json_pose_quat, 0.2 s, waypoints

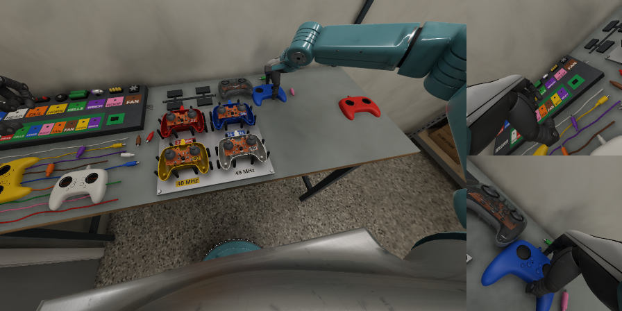R 687 -253 15, 0 -1 -100, 100 -2 0, 45, tips 15 4 125, 15 83 125, 6 44 74. L 528 390 142, 0 0 -100, -100 0 0, 28, tips 16 -17 107, 16 -77 108, 6 -43 74. Base. Camera 198 -13 401, 50 -10 -86, -19 -98 0
{"right": {"position": [0.687, -0.253, 0.015], "rotation": [0.004, 0.713, 0.701, -0.002], "gripper": 0.045, "thumb": [0.015, 0.004, 0.125], "index": [0.015, 0.083, 0.125], "middle": [0.006, 0.044, 0.074]}, "left": {"position": [0.528, 0.390, 0.142], "rotation": [0.001, -0.709, 0.705, 0.002], "gripper": 0.028, "thumb": [0.016, -0.017, 0.107], "index": [0.016, -0.077, 0.108], "middle": [0.006, -0.043, 0.074]}, "base": [0.000, 0.000, 0.000]}

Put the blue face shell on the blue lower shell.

{"right": {"position": [0.687, -0.253, 0.014], "gripper": 0.028, "thumb": [0.016, 0.020, 0.125], "index": [0.017, 0.067, 0.124], "middle": [0.006, 0.044, 0.071]}, "left": {"thumb": [0.016, -0.017, 0.106]}}
